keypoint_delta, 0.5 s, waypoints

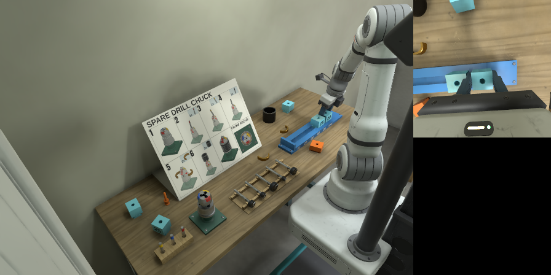R 450 746 1064, -13 98 17, 78 -1 63, 43. Base. Camera 1690, -6 61 79, 100 9 0

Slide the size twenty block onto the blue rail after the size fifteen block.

R489503493487500488510501507
